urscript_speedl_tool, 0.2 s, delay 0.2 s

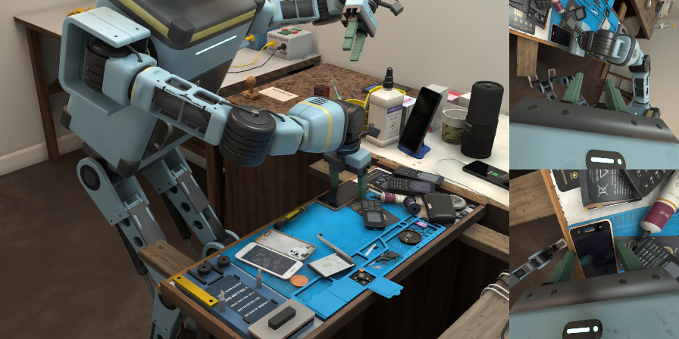R 235 757 1314, 12 99 12, 70 0 -72, 73. L 238 446 1450, -29 69 -66, -47 -70 -53, 41. Base. Camera 1535, 0 47 88, 100 0 0

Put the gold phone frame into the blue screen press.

speedl(in_tool([0.000, 0.000, 0.000, 0.00, 0.00, 0.00]), a=5) # right
rq_move(108) # right
speedl(in_tool([0.000, 0.000, 0.000, 0.00, 0.00, 0.00]), a=5) # left
rq_move(161) # left
set_base([0.000, 0.000, 0.00])
